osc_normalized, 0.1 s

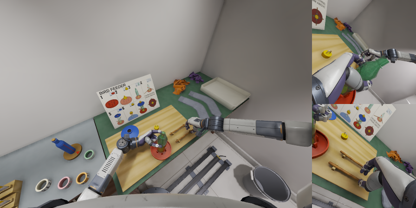R 492 -242 79, 0 0 -100, 84 54 0, 20, tips 15 29 124, 24 64 125, 6 64 125, -10 40 66, -22 39 59. L 388 -38 139, -38 -93 -3, -93 38 2, 52, tips 16 -13 125, 25 -80 125, 6 -80 125, -10 -43 56, -22 -41 51. Base. Head -1 47. Camera 128 -1 732, 68 -1 -73, -1 -100 0

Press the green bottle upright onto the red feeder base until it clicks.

[0.001, 0.000, -0.004, 0.000, 0.012, 0.014, 0.60, 0.000, 0.000, 0.000, 0.000, 0.000, 0.000, 0.000, 0.000, 0.000, 0.000, 0.000, 0.000, 0.000, 0.000, 0.000, 0.000, -0.001, -0.012, 0.000, 0.000, 0.000, 0.22, 0.000, 0.000, 0.000, 0.000, 0.000, 0.000, 0.000, 0.000, 0.000, 0.000, 0.000, 0.000, 0.000, 0.000, 0.000, 0.000, 0.000, 0.000, 0.000, 0.000]
